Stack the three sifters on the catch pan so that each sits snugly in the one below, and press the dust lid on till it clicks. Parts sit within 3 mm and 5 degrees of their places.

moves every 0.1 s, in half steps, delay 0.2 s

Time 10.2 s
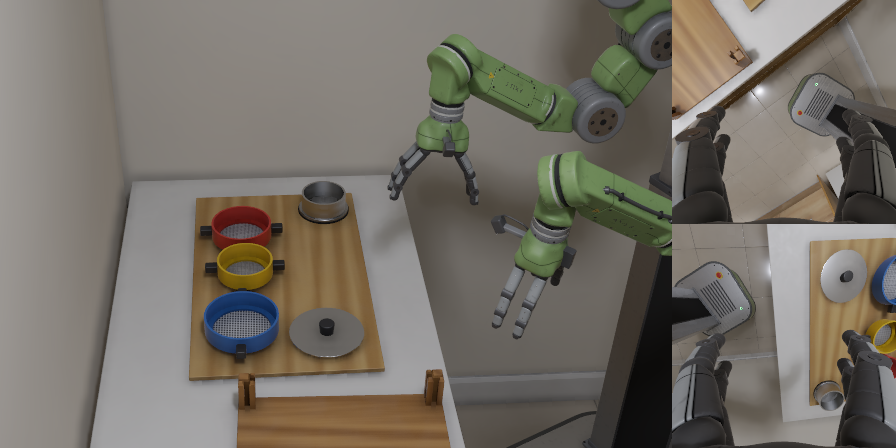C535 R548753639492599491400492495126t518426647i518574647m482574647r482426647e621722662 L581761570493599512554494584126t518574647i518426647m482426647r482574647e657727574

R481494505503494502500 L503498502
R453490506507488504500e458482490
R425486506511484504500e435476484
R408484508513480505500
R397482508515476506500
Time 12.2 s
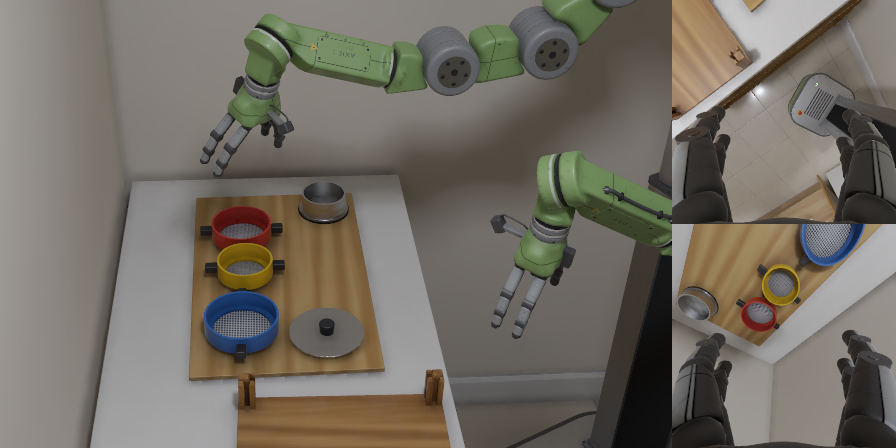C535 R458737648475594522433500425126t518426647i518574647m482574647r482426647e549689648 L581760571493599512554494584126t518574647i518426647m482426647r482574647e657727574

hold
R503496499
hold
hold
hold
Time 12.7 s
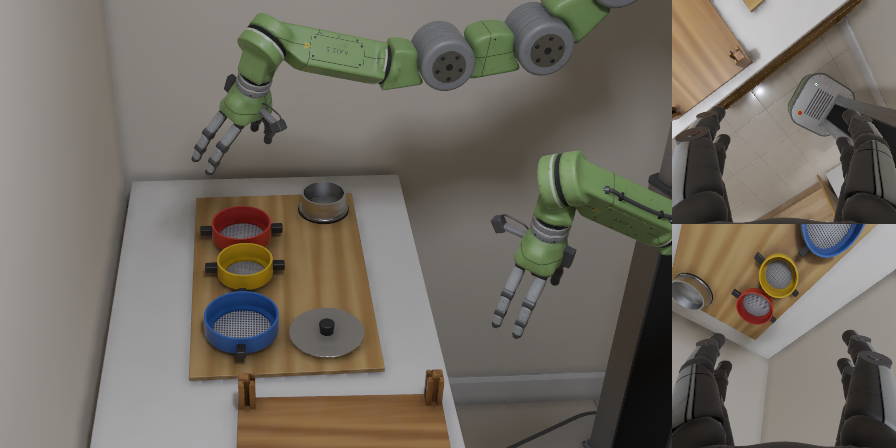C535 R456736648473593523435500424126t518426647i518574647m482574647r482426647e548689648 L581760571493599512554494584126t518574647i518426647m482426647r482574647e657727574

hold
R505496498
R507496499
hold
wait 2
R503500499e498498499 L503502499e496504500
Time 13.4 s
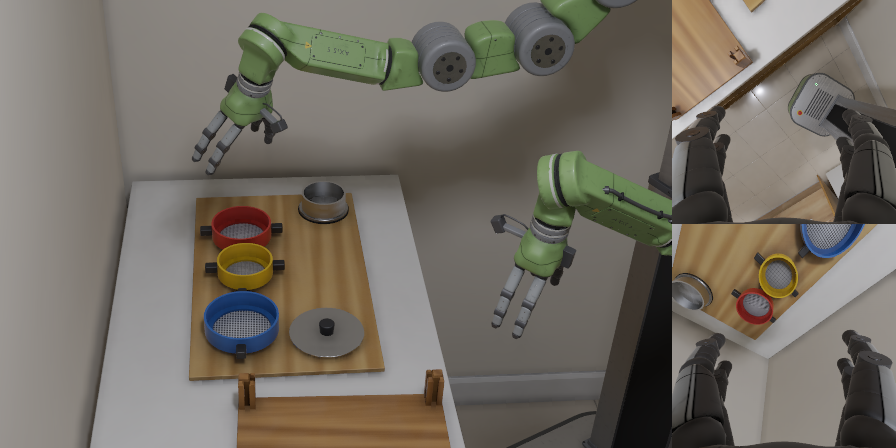C535 R456736648473593523435500424126t518426647i518574647m482574647r482426647e549689648 L582760571493599512554494584126t518574647i518426647m482426647r482574647e657727574

R503508499e498506499 L503510499e496512500
R504518500e498518499 L503520499e496522500
R505530498e498530499 L503532499e498532499
R503540499e498538499 L503540499e498538499
R503548499e498542499 L503548499e500544500
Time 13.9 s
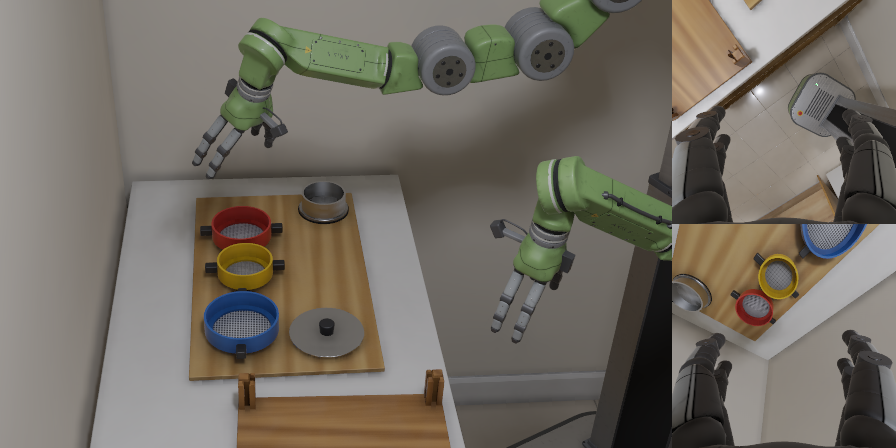C535 R456741648473593523435500424126t518426647i518574647m482574647r482426647e549693648 L581766571493599512554494584126t518574647i518426647m482426647r482574647e657731574

R503544499e498542499 L503548499e498546499
R505542498e498544499 L503546499e498546499
R505544498e498544499 L503544499e498546499
R504544500e498544499 L504544500e498546499
R503542499e497544501 L503544499e497546501
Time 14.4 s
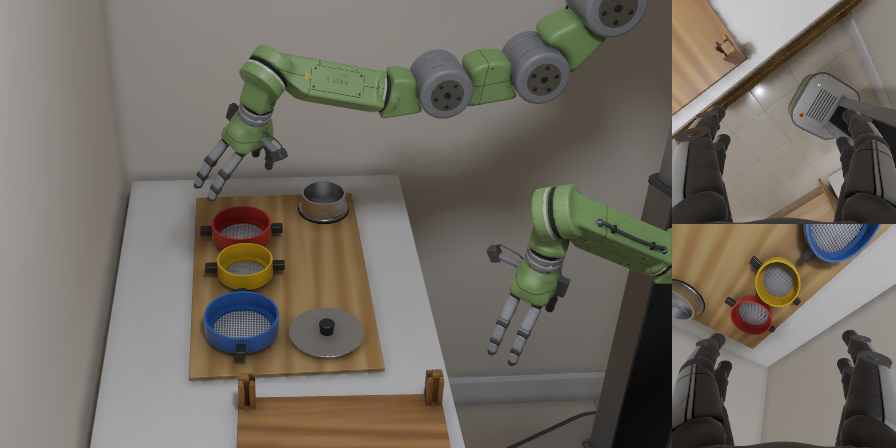C535 R456753648473593523435500424126t518426647i518574647m482574647r482426647e549705648 L581777571493599512554494584126t518574647i518426647m482426647r482574647e657743574

R503542499e497544501 L503544499e496546500
R503542499e498544499 L503544499e496546500
R503546499e498544499 L502546501e498546499
R504544500e498544499 L502546501e498546499
R504542500e498544499 L503542499e498544499
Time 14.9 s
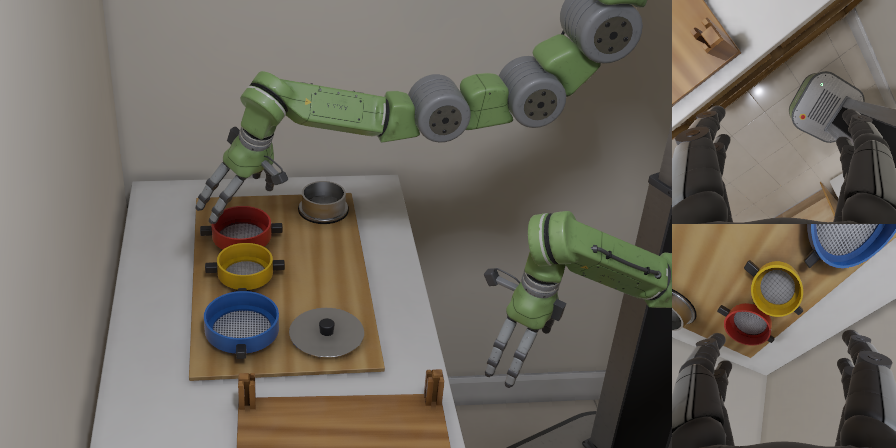C535 R456766648473593523435500424126t518426647i518574647m482574647r482426647e549717648 L581791571493599512554494584126t518574647i518426647m482426647r482574647e657755574

R503538499e497542501 L503540499e497544498
R503540499e497542501 L503542499e498544499
R503540499e498542499 L503542499e498544499
R504544500e498544499 L503544499e498544499
R503542499e498542499 L503542499e498544499
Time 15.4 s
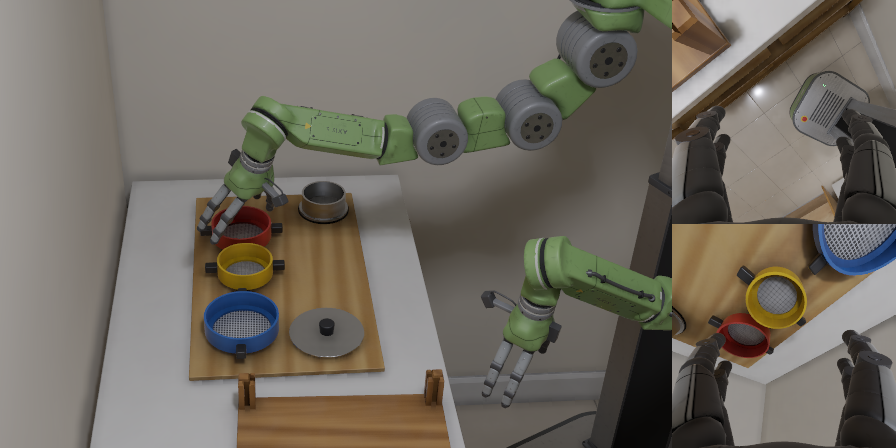C535 R456777648473593523435500424126t518426647i518574647m482574647r482426647e549728648 L582801571493599512554494584126t518574647i518426647m482426647r482574647e657767574

R503538499e498540499 L503540499e496542500
R503528499e496536500 L503530499e496536500
R503518499e497526501 L501520498e496526500
hold
L502502501
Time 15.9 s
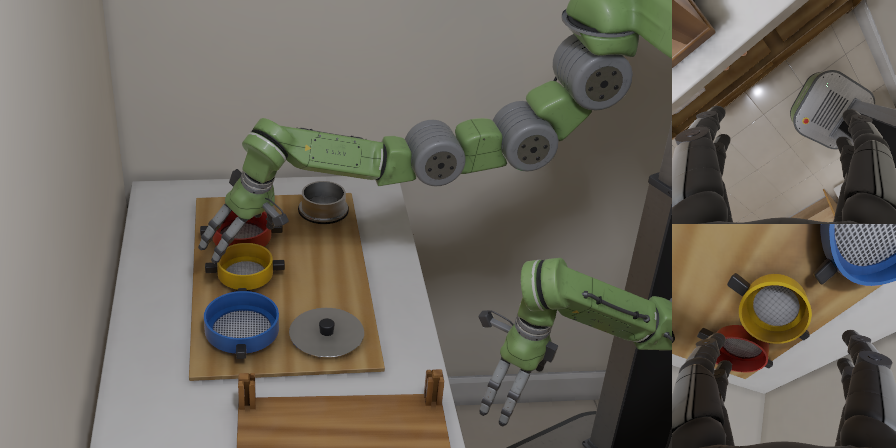C535 R456786648473594523435500424126t518426647i518574647m482574647r482426647e549739648 L581810571493599512554494584126t518574647i518426647m482426647r482574647e657777574

hold
R504500500
hold
R504500500t500502500i500498500m500498500r500502500
R508518502t500505500i500495500m500495500r500505500 L503500499
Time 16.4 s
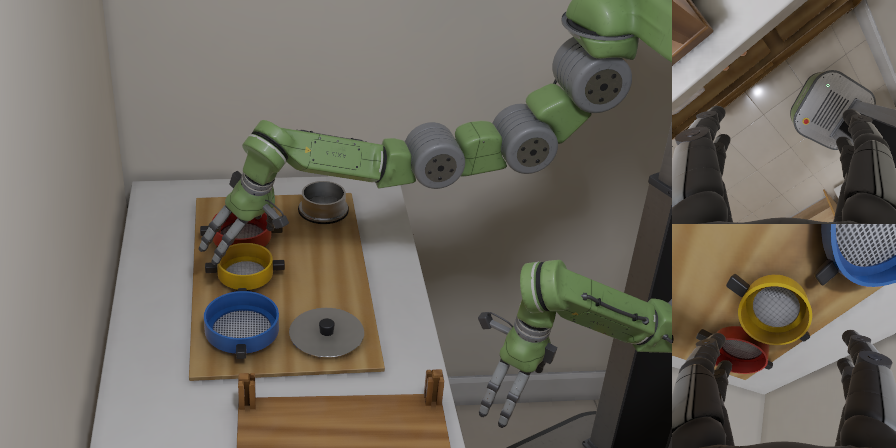C535 R457786648473593523435500424126t518426647i518574647m482574647r482426647e549739648 L581810571493599512554494584126t518574647i518426647m482426647r482574647e657777574

R513540505498500499500
R517562507t500504500i500496500m500496500r500504500
R514570508i500499500m500499500r500501500
R511566504t500505501i500491502m500491502r500509502
R506550501500500500500t500499500i500499500m500499500r500501500
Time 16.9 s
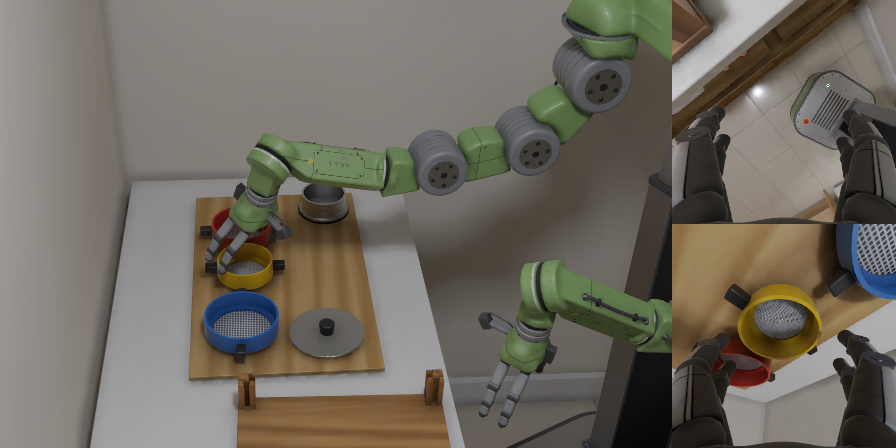C535 R459798650474594522435500424120t518432647i518568647m482568647r482432647e551745649 L582810571493599512554494584126t518574647i518426647m482426647r482574647e657777574

R505530498t500503501i500494501m500494501r500506501
R503512499t500512502i500482502m500482502r500518502
Rt500501500i500499500m500499500r500501500
Rt500497498i500506498m500506498r500494498
Rt500494498i500510498m500511498r500491498
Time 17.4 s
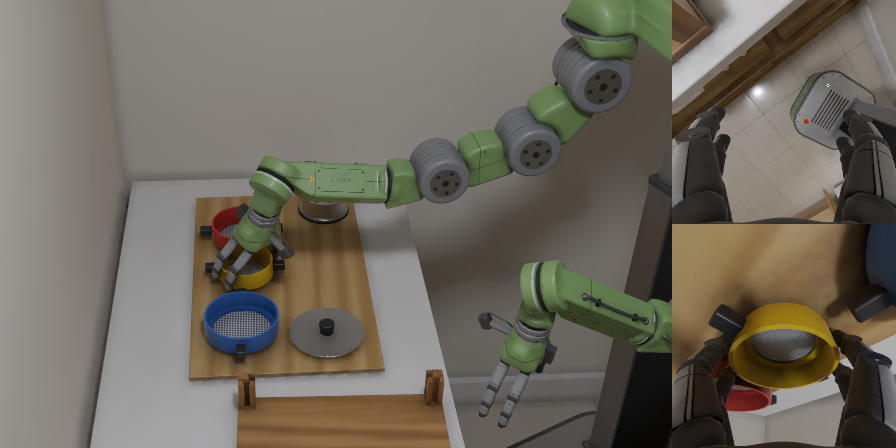C535 R459805650474594522435500424103t518439648i518558649m482557649r482441649e552748650 L581810571493599512554494584126t518574647i518426647m482426647r482574647e657777574

Ri500506498m500507498
Rt500504500i500499499m500500499r500500499
Rt500511500i500491500m500491500r500508500
Rt500515500i500488500m500488500r500512500
Rt500510500i500488500m500488500r500512500
Rt500495500i500499500m500499500r500501500
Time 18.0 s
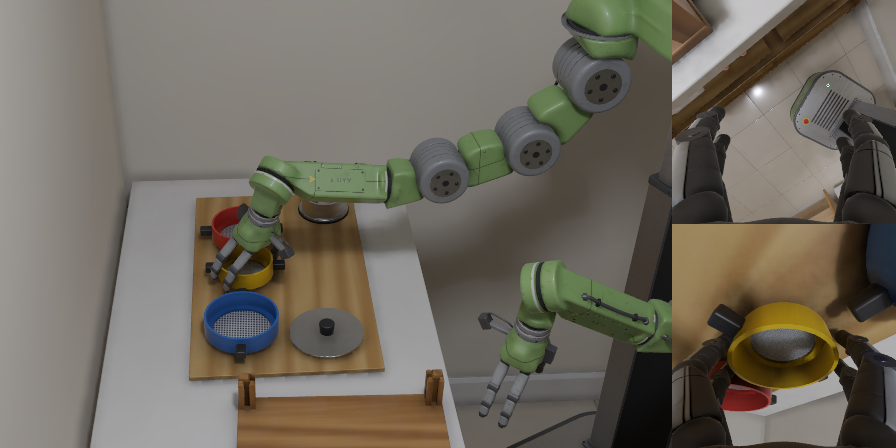C535 R459805650474594522435500424102t518442647i518560646m482560647r482440647e552748650 L581810571493599512554494584126t518574647i518426647m482426647r482574647e657777574

Rt500501502i500490502m500492502r500505502
Rt500508502i500482502m500484502r500515502
Rt500514501i500476501m500477501r500523501
R504496500t500514501i500479501m500480501r500524501
R503480499i500479501
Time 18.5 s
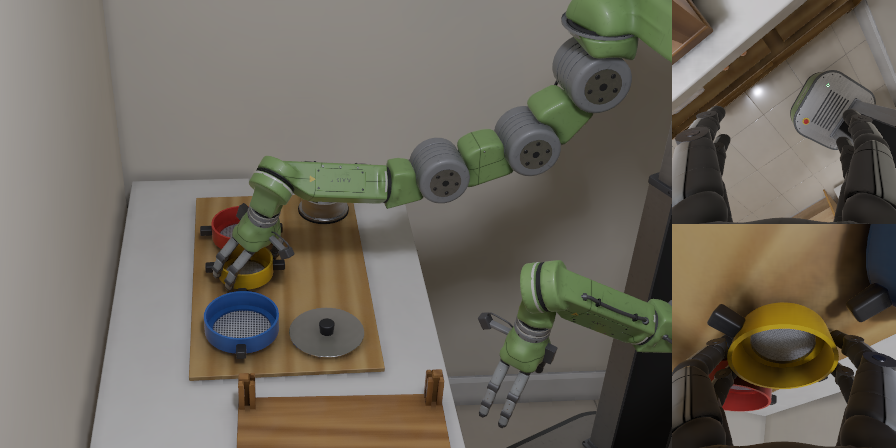C535 R459805650474594522435500424101t519440647i518557647m482556647r482442647e552748650 L582810571493599512554494584126t518574647i518426647m482426647r482574647e657777574

R504460500
R508438509
R518426522500498500500
R533430547500494500500
R551448573501488498500
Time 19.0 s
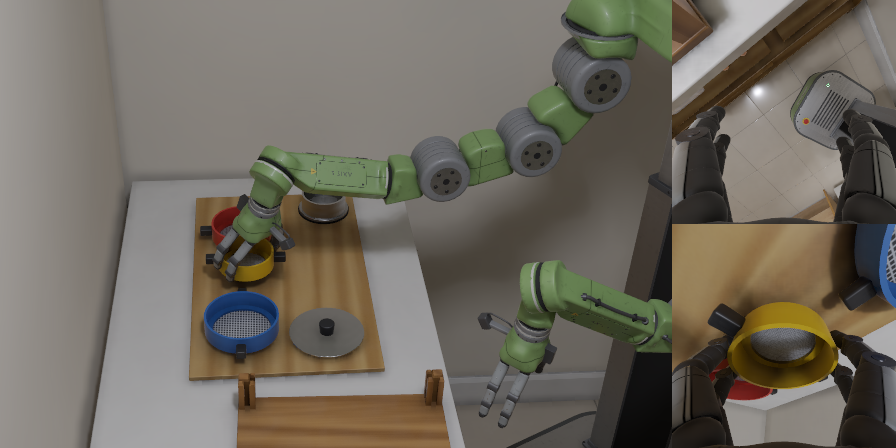C535 R461794652473594522435499424100t519441647i518557647m482556647r482442647e553746651 L581810571493599512554494584126t518574647i518426647m482426647r482574647e657777574

R561470590501484498500
R565484597500484500500
R566494598500482500500
R566494598501482498500
R566496598501482498500
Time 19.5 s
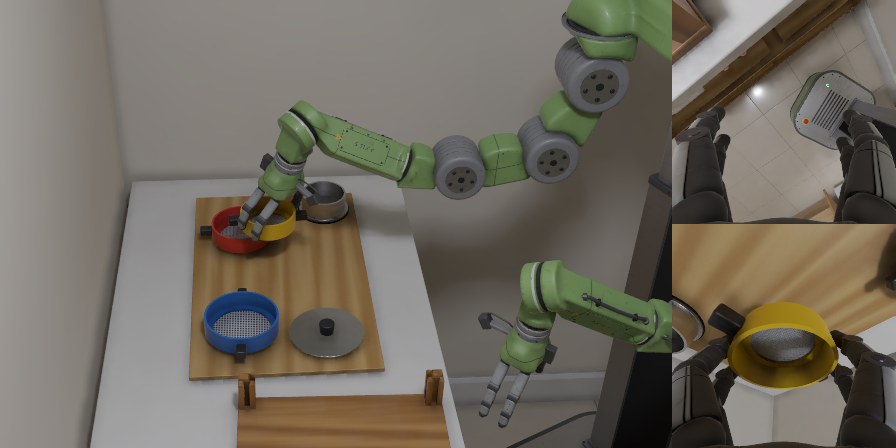C535 R473787672471594518445499417100t519441647i518557647m482556647r482442647e566754662 L582810571493599512554494584126t518574647i518426647m482426647r482574647e657777574

R565496597503482499500
R565496597503484499500
R564496594501488498500
R559502586500492500500
R552508575
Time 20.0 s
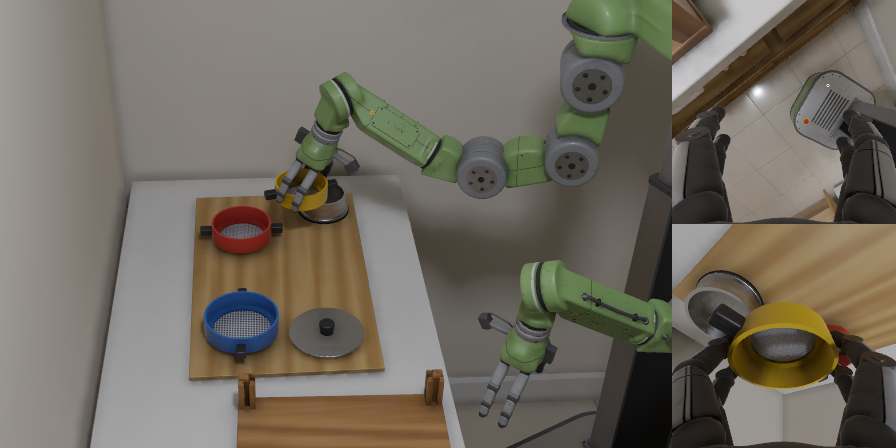C535 R489786697468594514459500409100t519441647i518557647m482556647r482442647e579759672 L582810571493599512554494584126t518574647i518426647m482426647r482574647e657777574

R536518550
R522528526
R508522509
R503510502
hold
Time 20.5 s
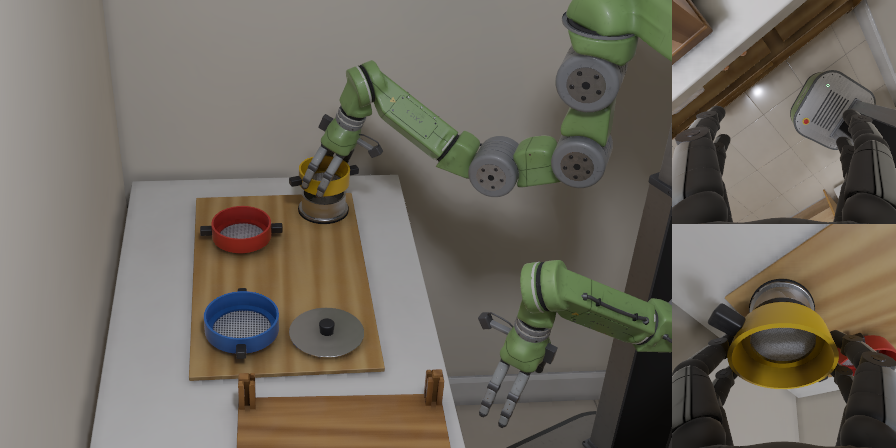C535 R498791711468594513461500408100t519441647i518557647m482556647r482442647e584762675 L582810571493599512554494584126t518574647i518426647m482426647r482574647e657777574

hold
hold
R503500499501500498500
R501504498499500497500
R499506497499500497500
R499506497
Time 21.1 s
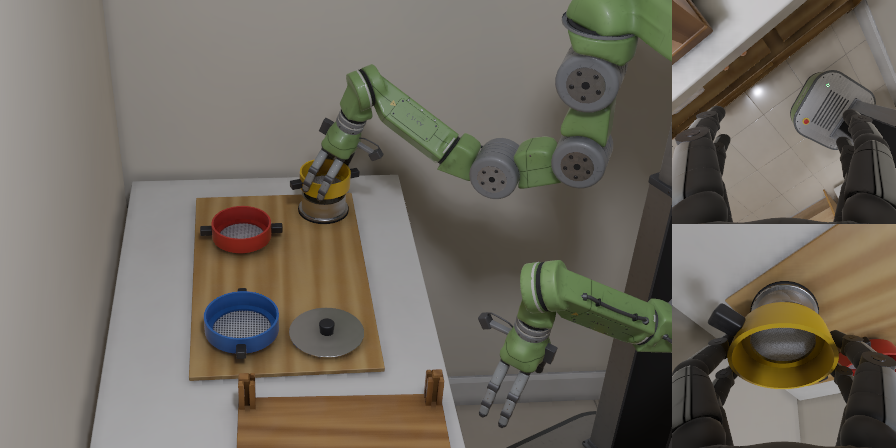C535 R498792712469594514461500408100t519441647i518557647m482556647r482442647e584762675 L582810571493599512554494584126t518574647i518426647m482426647r482574647e657777574

R501506498
R504506498
R504508498
R503508499
R503508499
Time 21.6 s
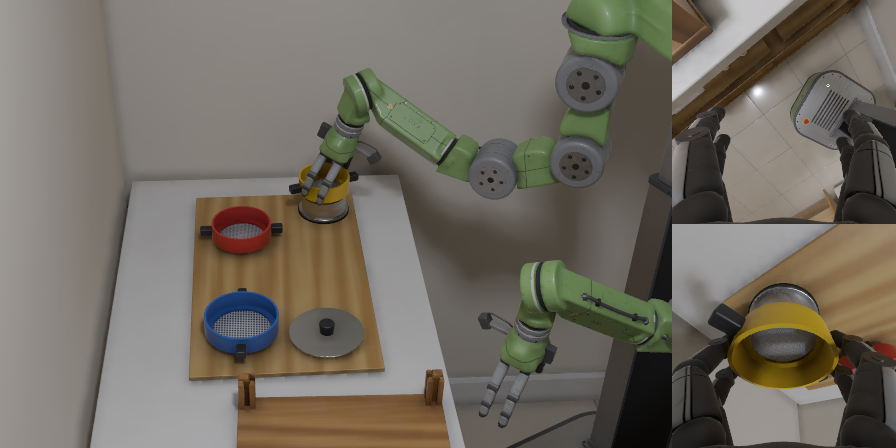C535 R498795711470594513461500408100t519441647i518557647m482556647r482442647e584763675 L582810571493599512554494584126t518574647i518426647m482426647r482574647e657777574

R503508499
R503506499
hold
hold
hold
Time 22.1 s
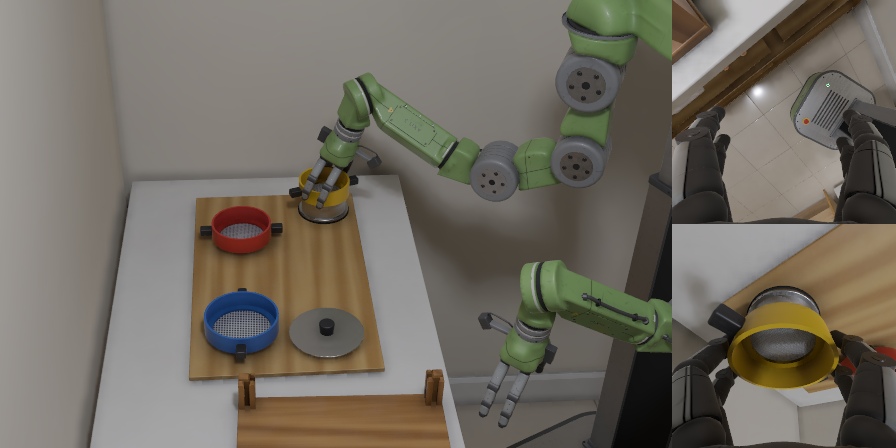C535 R498797711469594513461500408100t519441647i518557647m482556647r482442647e584763675 L582810571493599512554494584126t518574647i518426647m482426647r482574647e657777574

R503502499t500507501i500488501m500489501r500512501
R503500499t500501500i500499500m500499500r500501500
Rt500499500i500501500m500501500r500499500
Rt500498500i500501500m500501500r500499500
R503498499t500498500i500502500m500502500r500498500
R503494499t500498500i500502500m500502500r500498500
R503478499t500493500i500508500m500509500r500491500
R498460496t500488500i500513500m500514500r500487500
R480446486501498503500
R460444473501494503500
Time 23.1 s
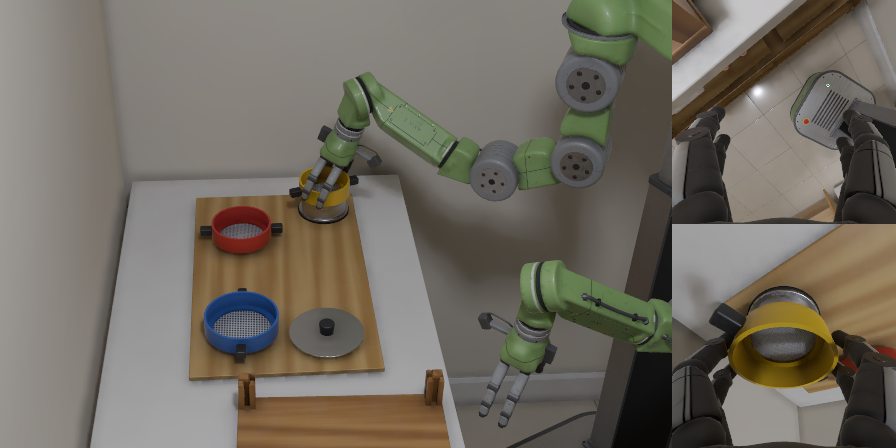C535 R498794711470594513461500408114t519434647i518564647m482564647r482435647e583762675 L581810571493599512554494584126t518574647i518426647m482426647r482574647e657777574

R436456455502488505500t499499500
R419472445502482508500
R411486438503478511500
R411490438502476513500
R411494438502478513500
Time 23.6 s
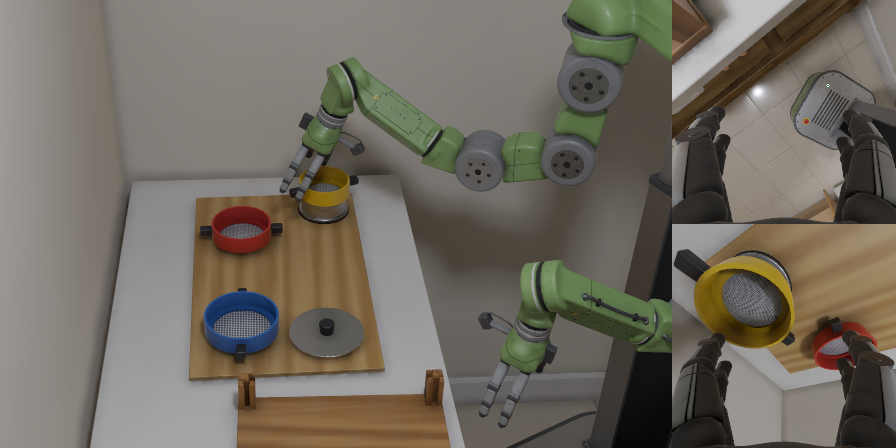C535 R483784701464593511470500405126t518426647i518573646m482573647r482426647e572756674 L581810571493599512554494584126t518574647i518426647m482426647r482574647e657777574

R410496440502480513500
R417508444501486510500
R431518452501492507500
R459532470
R485538487500498504500
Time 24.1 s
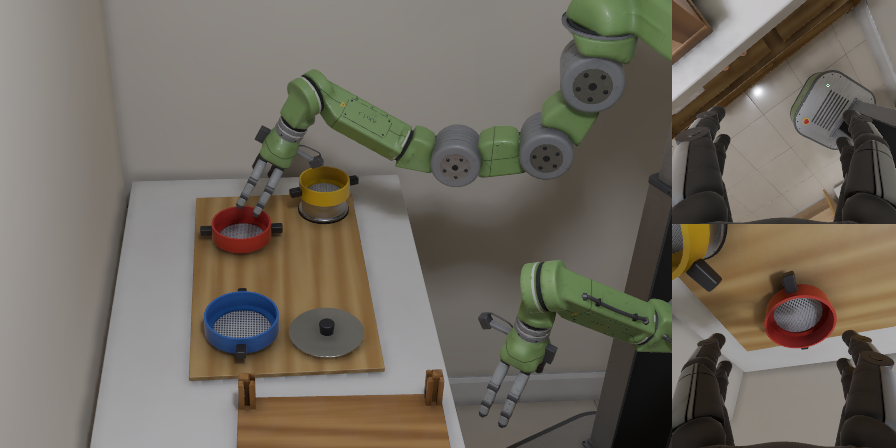C535 R458785684455589506486500401126t518426647i518573646m482573647r482426647e559751670 L581810571493599512554494584126t518574647i518426647m482426647r482574647e657777574

R500528496
R503510499
hold
hold
R503516499
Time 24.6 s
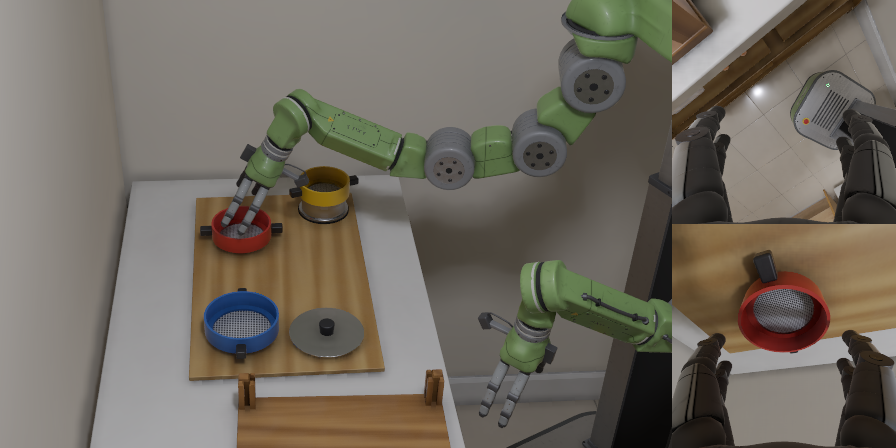C535 R456791682454589506487500401126t518426647i518573646m482573647r482426647e559753669 L582810571493599512554494584126t518574647i518426647m482426647r482574647e657777574

R505534498
R505548498
R505550498502500501500
R503544499
R503534499
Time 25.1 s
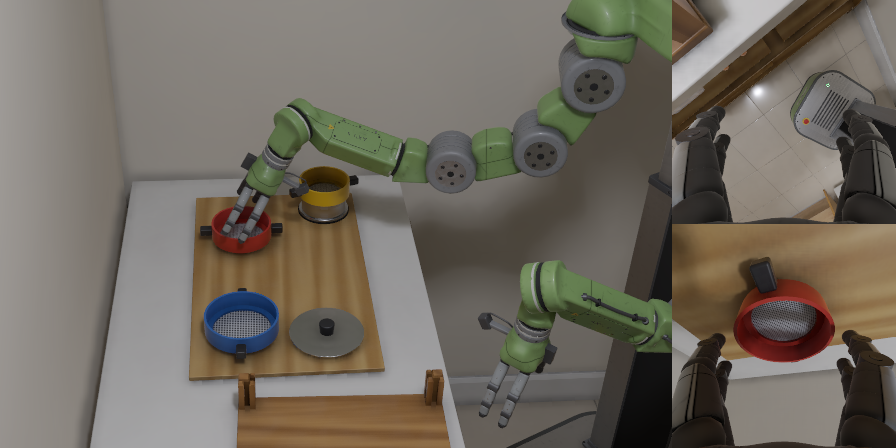C535 R456798682454589506487500401126t518426647i518573646m482573647r482426647e561756669 L581810571493599512554494584126t518574647i518426647m482426647r482574647e657777574

R503518499
R503508499
hold
hold
hold
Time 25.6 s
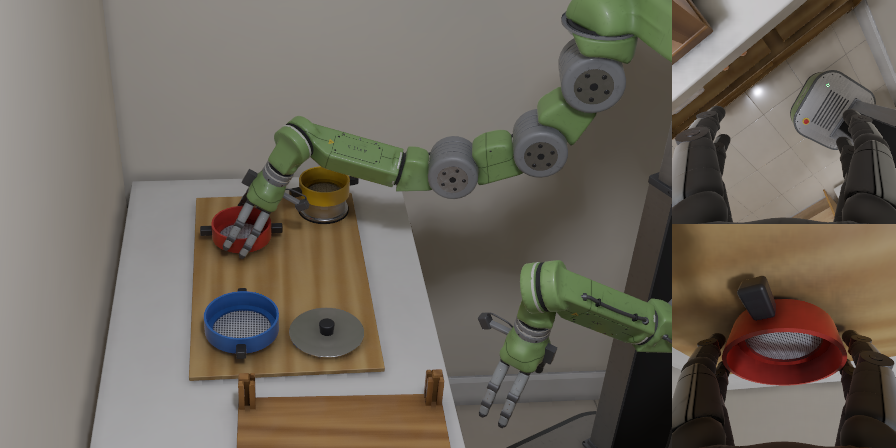C535 R456805682454588506487500401126t518426647i518573646m482573647r482426647e561758668 L582810571493599512554494584126t518574647i518426647m482426647r482574647e657777574

Rt500506500i500494500m500495500r500505500
Rt500511500i500488500m500490500r500511500
Rt500511500i500488500m500489500r500511500
Rt500509499i500489499m500490499
Rt500500501i500494502m500496502r500504502
Rt500506503i500485504m500488504r500513504
Rt500513504i500477505m500480505r500523505
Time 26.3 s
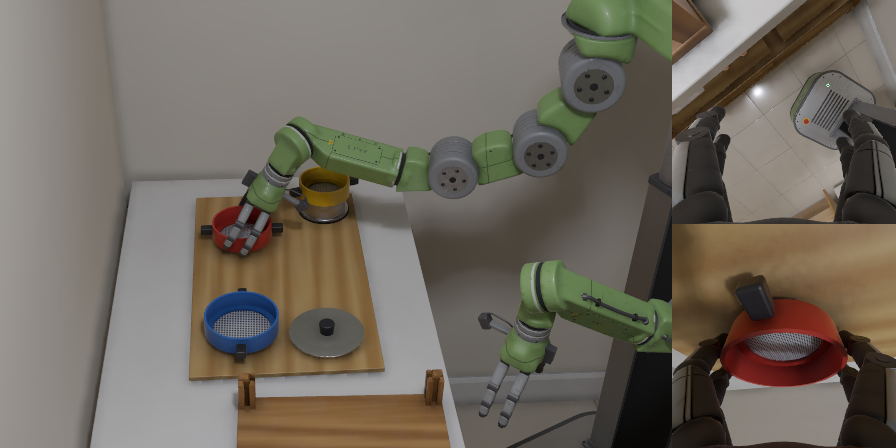C535 R456805682454588506487500401116t518433646i518566645m482565646r482433646e561758668 L581810571493599512554494584126t518574647i518426647m482426647r482574647e657777574

Rt500514503i500477504m500479504r500524504
R503488499
R503470499
R504446500m500480503
R508428502500502500500
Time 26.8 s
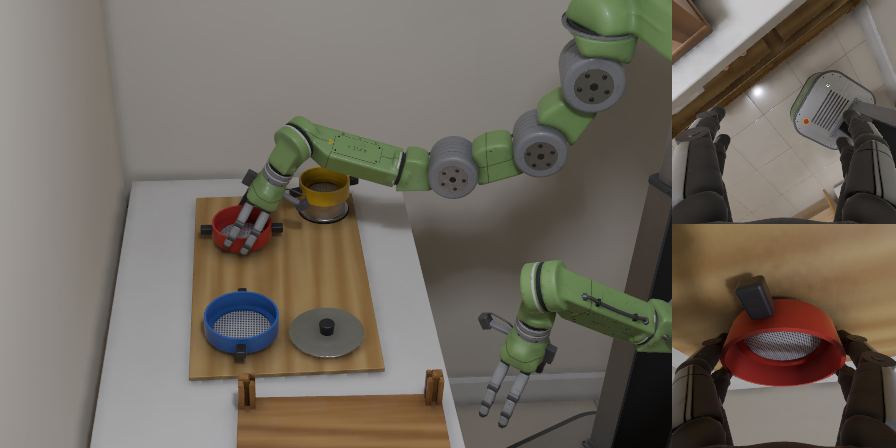C535 R456803682454588506487500401114t518434648i518564647m482564648r482434647e561757668 L581810571493599512554494584126t518574647i518426647m482426647r482574647e657777574

R522418510500506500500
R540414523500512500500
R562428537500516500500
R578450549500518500500
R587470557500518500500
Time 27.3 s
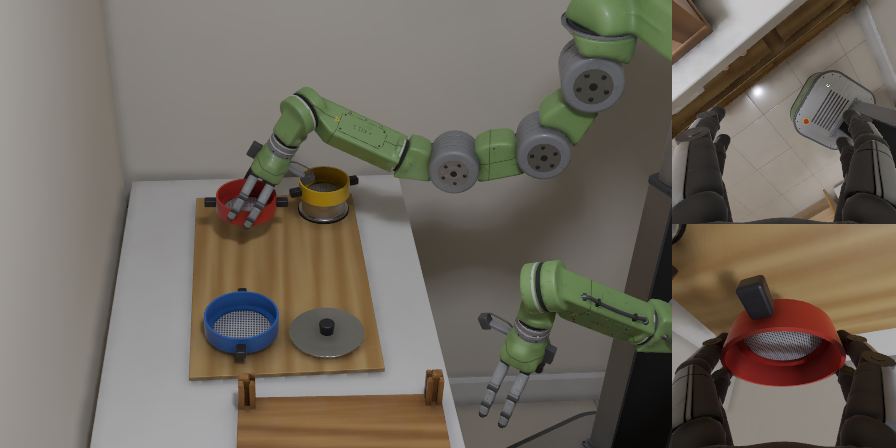C535 R463784687454588510480500402114t518434648i518564647m482564648r482434647e564755670 L581810571493599512554494584126t518574647i518426647m482426647r482574647e657777574

R591482559499518497500
R594488558499518497500
R594490558501516498500
R588494555501512498500
R580500550501508498500
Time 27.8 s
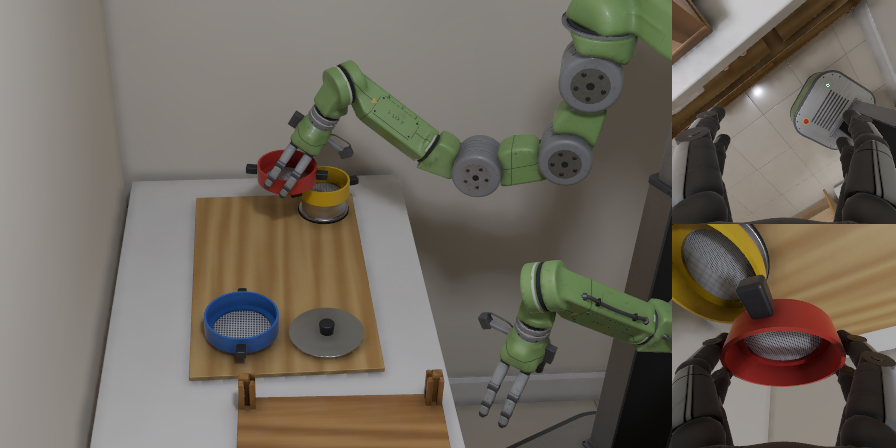C535 R486779702456588516465500406114t518434648i518564647m482564648r482434647e579761673 L581810571493599512554494584126t518574647i518426647m482426647r482574647e657777574

R561510539
R537524523
R517524510
R506516501
R503504499
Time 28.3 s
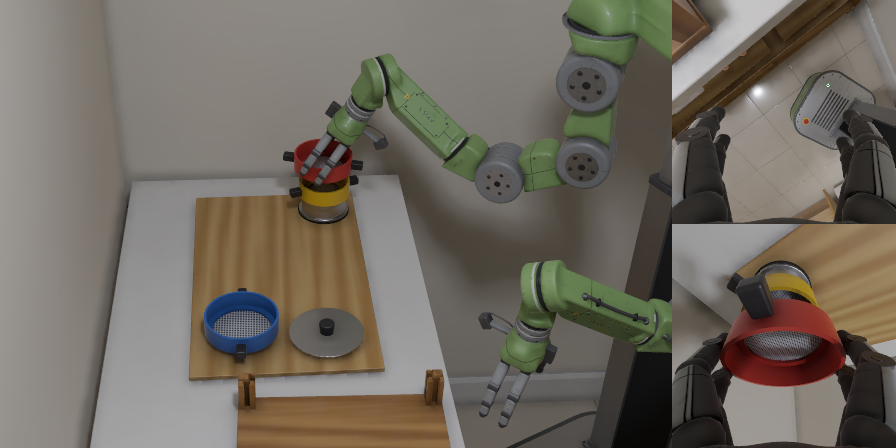C535 R499782711457588518462500407114t518434648i518564647m482564648r482434647e588765674 L582810571493599512554494584126t518574647i518426647m482426647r482574647e657777574

hold
hold
R503500499
R503504499498500499500
R503506499498500496500
R503506499
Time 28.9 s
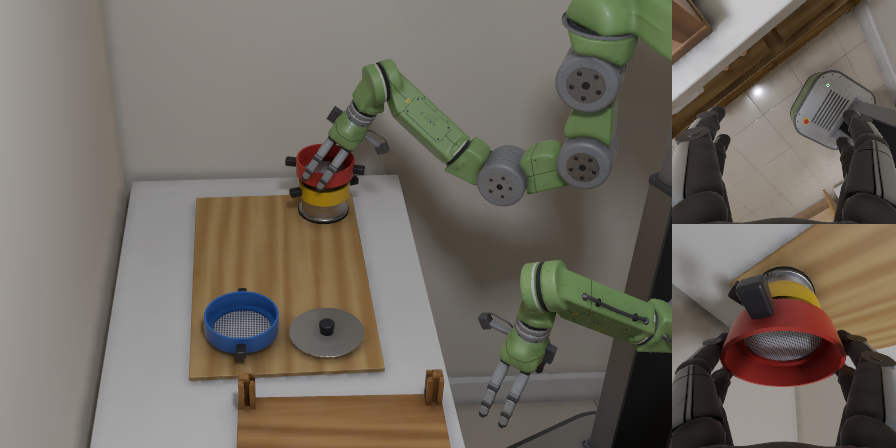C535 R499784711457589518462500407114t518434648i518564647m482564648r482434647e588765674 L582810571493599512554494584126t518574647i518426647m482426647r482574647e657777574

R503506499
R503508499
R503506499
R503508499
R503508499
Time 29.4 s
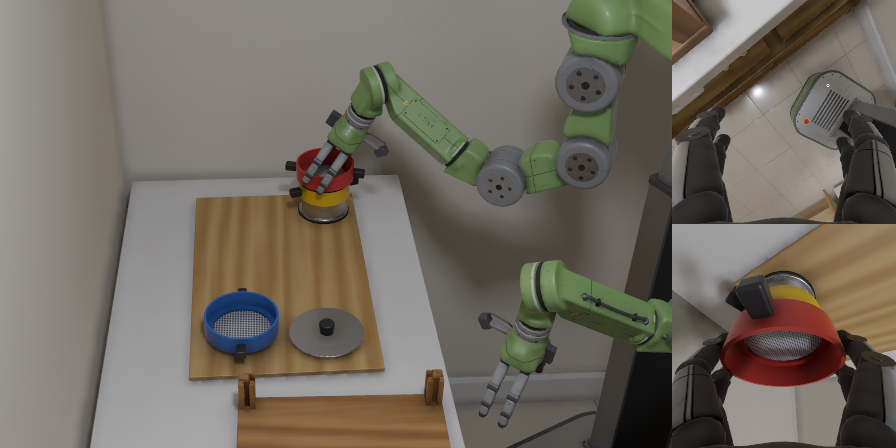C535 R499786711459589517462500407114t518434648i518564647m482564648r482434647e588766674 L581810571493599512554494584126t518574647i518426647m482426647r482574647e657777574

R503508499
R503504499
hold
R503502499
hold
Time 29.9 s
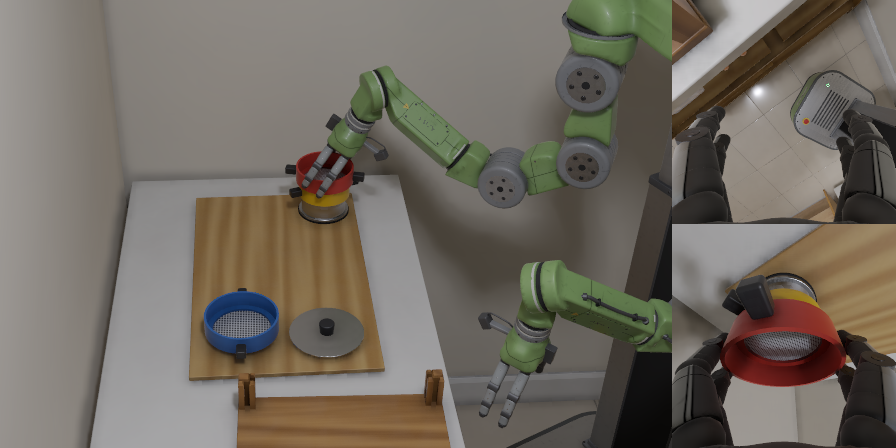C535 R499788711458589517462500407115t518434648i518564647m482565648r482434647e589766674 L582810571493599512554494584126t518574647i518426647m482426647r482574647e657777574

hold
Rt500510503i501481503m501483503r501520504
Rt500497499i500497501m500498501r500505502
Rt500480491i500518494m500520493r500483494
Rt500475487i500532486m500530487r500472487
Rt500473484i500532484m500533483r500475488
Rt500482487i500524485m500523485r500477485
R503498499
Rt500495495r500491493
